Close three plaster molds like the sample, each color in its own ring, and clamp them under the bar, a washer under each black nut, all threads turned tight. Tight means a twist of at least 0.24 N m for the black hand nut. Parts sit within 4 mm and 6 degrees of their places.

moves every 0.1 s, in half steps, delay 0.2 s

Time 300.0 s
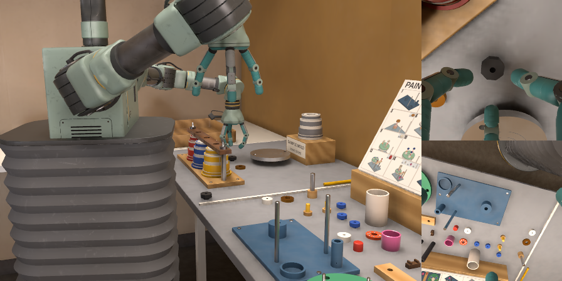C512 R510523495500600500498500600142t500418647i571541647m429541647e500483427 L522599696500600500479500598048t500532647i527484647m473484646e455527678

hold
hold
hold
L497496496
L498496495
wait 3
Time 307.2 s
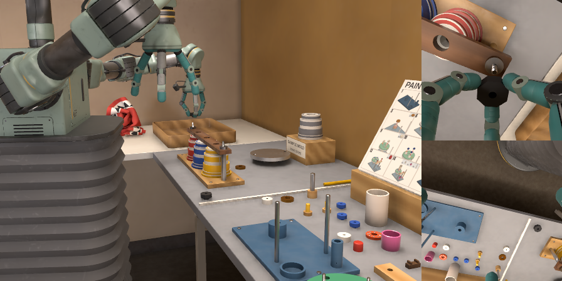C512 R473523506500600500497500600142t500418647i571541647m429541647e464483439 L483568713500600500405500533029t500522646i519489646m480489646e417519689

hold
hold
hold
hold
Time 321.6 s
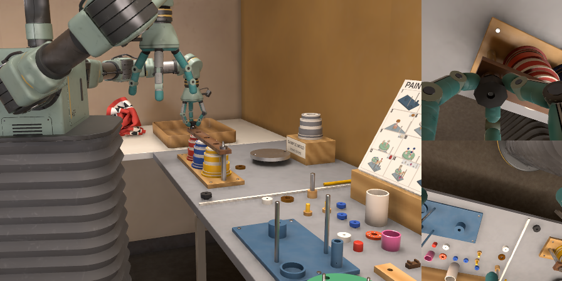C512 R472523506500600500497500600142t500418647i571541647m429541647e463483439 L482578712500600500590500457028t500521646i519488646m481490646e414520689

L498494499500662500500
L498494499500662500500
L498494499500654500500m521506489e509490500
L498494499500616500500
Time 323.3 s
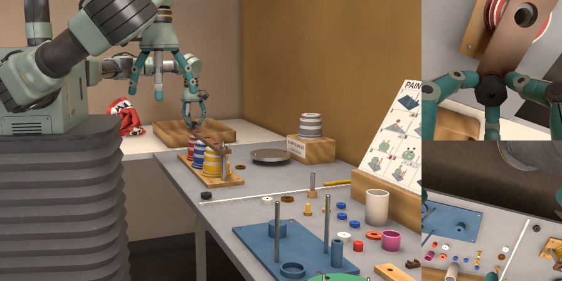C512 R472523506500600500497500600142t500418647i571541647m429541647e464483439 L481578713500600500473500404034t500525647i522488647m479489646e414518689

L496498498500352500500t500503500m497498501
L496496498500346500500
L497496496500342500500m499499500
L499496497500342500500
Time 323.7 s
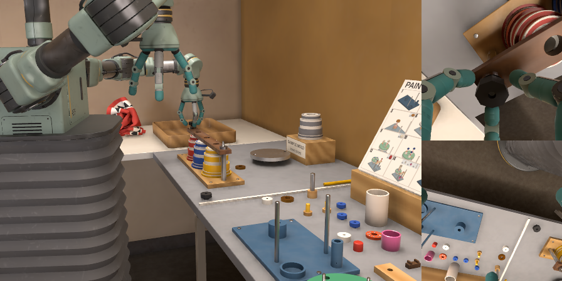C512 R472523506500600500497500600142t500418647i571541647m429541647e464483439 L481578713500600500534500406044t500530646i526485647m475486646e414519689

L499496497500340500500
L498498499500340500500
L496496498500340500500
L496498498500342500500
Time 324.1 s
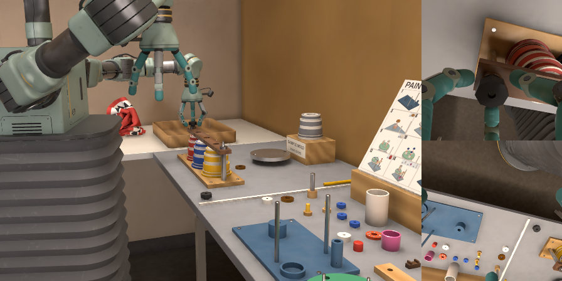C512 R472523506500600500497500600142t500418647i571541647m429541647e464483439 L481578713500600500591500459044t500530646i526485647m474485646e415519689

L497496496500342500500
L497496496500342500500
L499496497500340500500
L497496496500340500500e506502501
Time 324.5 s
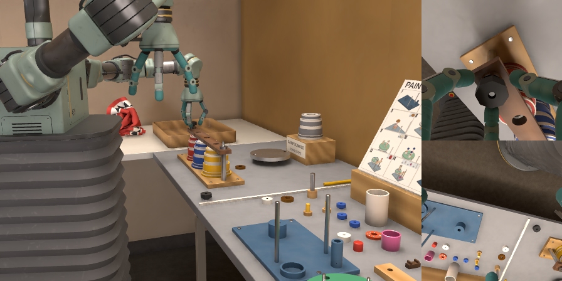C512 R472523506500600500497500600142t500418647i571541647m429541647e464483439 L481578713500600500593500538045t500530646i526485647m474485646e415520689

L499496497500340500500
L496496498502340501500
L496496498500342500500
L496496498500342500500
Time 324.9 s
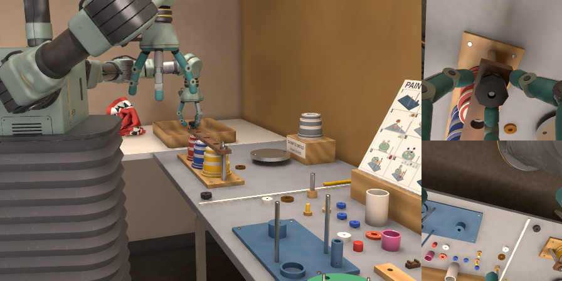C512 R472523506500600500497500600142t500418647i571541647m429541647e464483439 L482578713500600500536500593045t500530646i526485647m474485646e414521689

L499498497500342500500
L499498497500340500500
L499496497500340500500
L497496496500340500500
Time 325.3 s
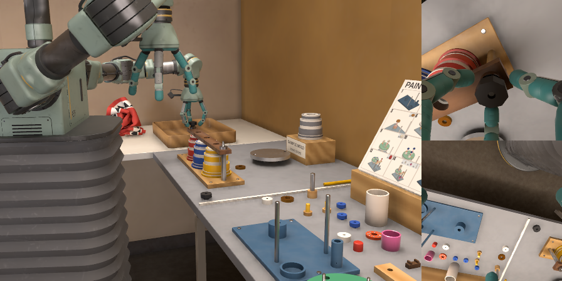C512 R472523506500600500497500600142t500418647i571541647m429541647e463483439 L481578713500600500458500591045t500530646i526485647m474485646e414522689

L496496498500342500500
L496496498500342500500
L496496498500342500500
L497496496500348500500
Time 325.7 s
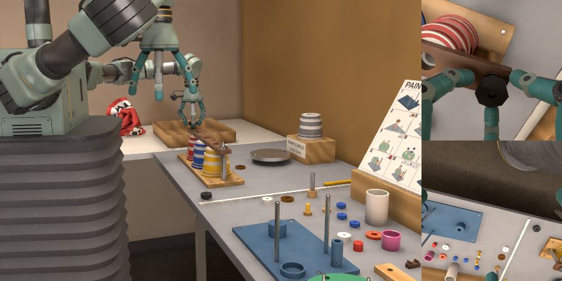C512 R472523506500600500497500600142t500418647i571541647m429541647e463483439 L481578713500600500405500531045t500530646i526485647m474485646e415523689

L497498496500386500500
L499498497500430500500
hold
L498496499
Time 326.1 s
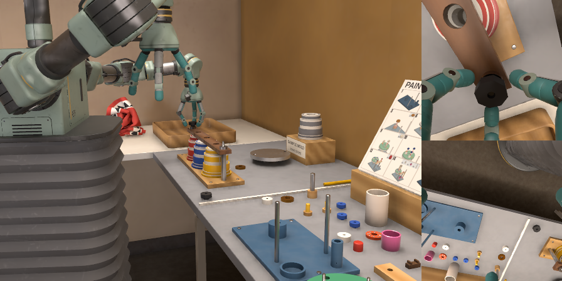C512 R472523506500600500497500600142t500418647i571541647m429541647e463483439 L481577713500600500410500457045t500530646i526485647m474485646e415524689

hold
hold
Lt500497500i496502500m503502500
L496496498500506500500t500496500i495503500m504502500
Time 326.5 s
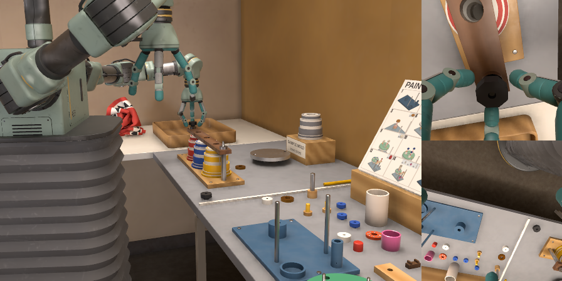C512 R472523506500600500497500600142t500418647i571541647m429541647e463483439 L482578713500600500417500445045t500530646i526485647m474485646e415524689

L496496498500516500500t500496500m504502500
L496496498500528500500t500496500i495503500m504502500
L497496496501552498500t500496500i495503500m504502500
L496498498501578498500t500496500i498501499m504503500
L496498498501610498500t500501500i500500499m504503500
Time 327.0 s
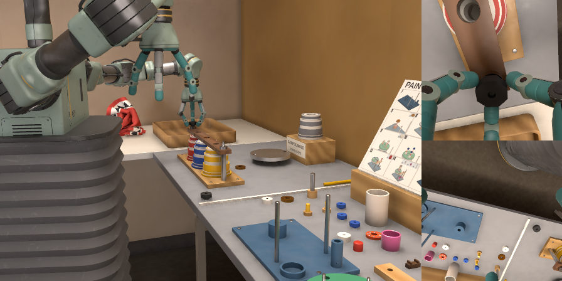C512 R472523506500600500497500600142t500418647i571541647m429541647e463483439 L481577713500600500414500449035t500526646i521488647m478487646e415524689

L496498498500632500500t500495498i491506496m508503497
L497496496500648500500t500490496i484510493m514507493
L497496496502656501500t500487494i480513490m518508490
L497496496502660501500t500486494i479513488m519509489
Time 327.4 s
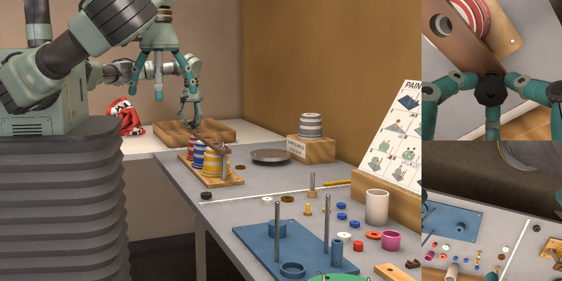C512 R472523506500600500497500600142t500418647i571541647m429541647e463483439 L481578713501600500400501494031t500524646i520487647m480490647e414523689

L497496496500660500500t500489495i482512490m518507491
L497496496500660500500t500487495i480514489m520507490
L496496498500660500500t500485494i478515488m522508489
L496496498500660500500
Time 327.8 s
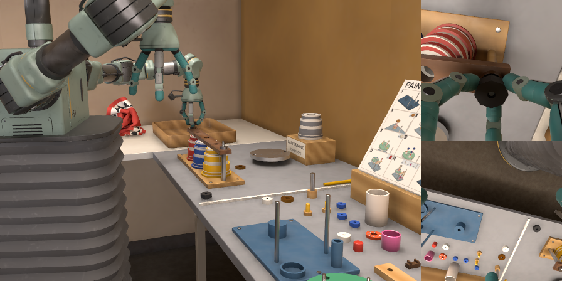C512 R472523506500600500497500600142t500418647i571541647m429541647e463483439 L482578713500600500426500567028t500522645i518487646m480492646e414523689

L496496498500660500500i478515487e504488500
L496496498500660500500
L496496498501660498500
L496496498501660498500
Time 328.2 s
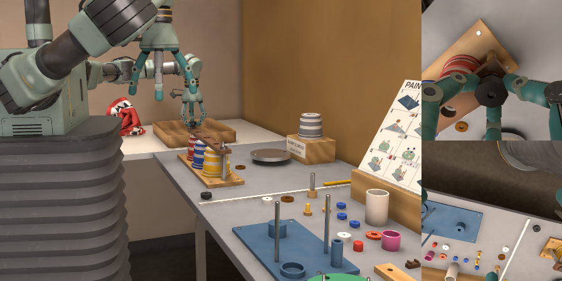C512 R472523506500600500497500600142t500418647i571541647m429541647e463483439 L482578713500600500498500600028t500522646i518487647m480492646e415522689

L496496498501660498500
L496496498500662500500
L496496498500662500500
L496496498500662500500t500485493m523507489
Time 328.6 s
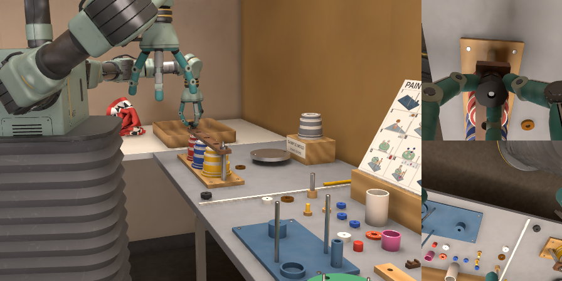C512 R472523506500600500497500600142t500418647i571541647m429541647e463483439 L482578712500600500571500570028t500522646i518487647m480492646e414520689

L498496499501660498500
L498496499501660498500
L498496499501660498500
L498496499500660500500
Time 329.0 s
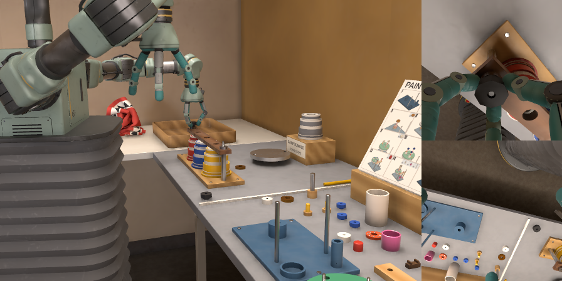C512 R472523506500600500497500600142t500418647i571541647m429541647e463483439 L481578712500600500600500496028t500522646i518487647m480491646e414520689

L498496499500660500500
L498496499500660500500
L498496499500660500500i479516487m523506489
L498496499500662500500
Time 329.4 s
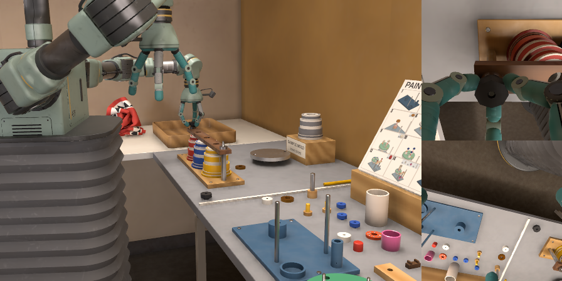C512 R472523506500600500497500600142t500418647i571541647m429541647e463483439 L481578712500600500566500425028t500522646i518488647m480491646e414519689

L498496499500654500500
L499496497500616500500
hold
L499496497500532500500
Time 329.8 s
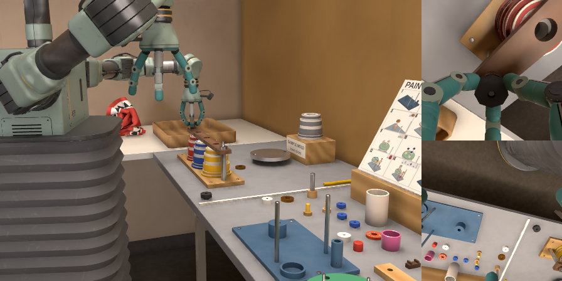C512 R472523506500600500497500600142t500418647i571541647m429541647e463483439 L481578713500600500490500400028t500522646i519488647m481491646e414519689

Lt500490496i484511491m516502494
hold
Li483511491
Lt500488495i481512490m518505492
